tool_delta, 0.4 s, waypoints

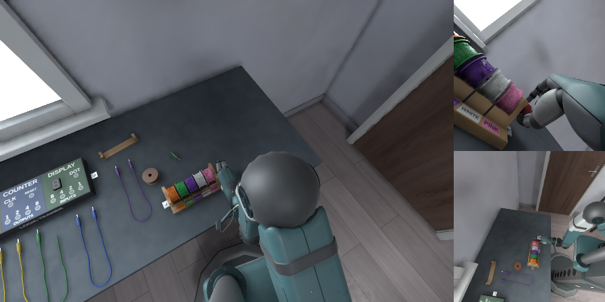R -23 678 273, -25 68 69, -26 -73 63, 18, tips 15 24 124, 15 70 125, 7 43 74. Base. Head 72 63. Camera 735, 0 89 45, 100 0 0

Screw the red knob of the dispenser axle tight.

R500498502487501502497t500501500i500494500m500500499 E500500
